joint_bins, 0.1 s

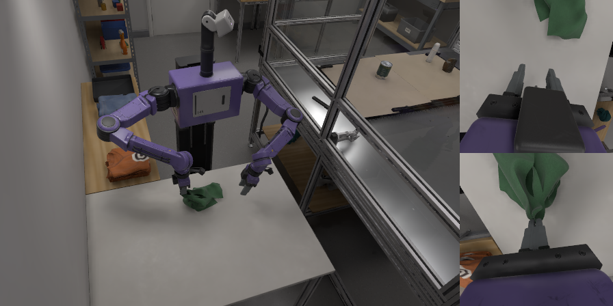R joints 94 67 71 122 56 90 -56, 413 -248 96, 0 0 -100, 100 -8 0, 2. L joints 71 28 99 89 -65 -94 -22, 502 23 101, -10 -28 -95, -95 31 0, 46. Torso joints 756. Base. Camera 1357 -528 1329, -63 34 -70, 41 91 7

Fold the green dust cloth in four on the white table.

128 129 128 128 127 129 131 0 130 121 123 129 122 126 142 123 128 128 128 128
